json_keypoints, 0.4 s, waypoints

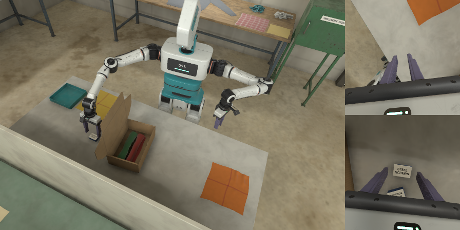R 611 -457 57, 14 -2 -99, -12 -99 0, 86. L 388 323 227, 0 0 -100, 91 -42 0, 30. Base. Camera 1344 238 1327, -64 -14 -75, -30 95 7
{"right": {"points": [594.5, -454.4, 175.4, 617.4, -404.1, 56.5, 604.8, -509.1, 56.7]}, "left": {"points": [387.6, 322.6, 346.6, 410.2, 312.4, 226.6, 365.1, 333.6, 226.6]}, "base": [0.0, 0.0, 0.000]}

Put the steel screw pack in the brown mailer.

{"right": {"points": [597.6, -454.5, 138.1, 620.9, -404.5, 19.1, 607.9, -509.4, 19.4]}, "left": {"points": [387.3, 322.9, 346.7, 410.0, 312.7, 226.7, 364.9, 333.8, 226.7]}, "base": [-0.1, -0.1, 0.000]}
